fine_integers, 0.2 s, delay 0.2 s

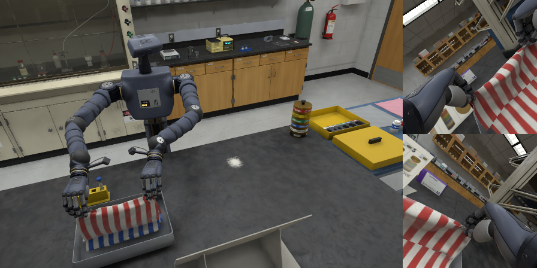R 860 -247 191, 54 3 -84, 84 3 54, 0, tips 14 37 125, 22 51 126, 4 51 126, -13 48 122, -28 49 109. L 827 -20 193, 53 -11 -84, -82 18 -54, 0, tips 14 -38 125, 17 -51 126, 3 -53 125, -13 -47 121, -28 -49 110. Base. Camera 1571 98 899, -84 12 -52, 17 98 -5
85999,-24740,19053,18663,19429,5717,0,1429,3672,12480,2190,5139,12597,444,5144,12644,-1264,4752,12220,-2790,4922,10918,82732,-1974,19283,-17064,21133,-6072,0,1354,-3793,12526,1686,-5093,12550,290,-5254,12546,-1251,-4682,12144,-2790,-4934,10952,0,0,0

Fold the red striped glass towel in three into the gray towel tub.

87946,-24489,16141,18253,19023,6247,0,1757,6075,11577,1965,3681,11971,482,4440,12269,-1248,4757,12188,-2782,4995,10917,84728,-1671,16400,-16683,20689,-6734,0,1782,-6417,11470,1927,-3626,11960,407,-4622,12260,-1246,-4650,12115,-2782,-5018,10952,1,0,-5
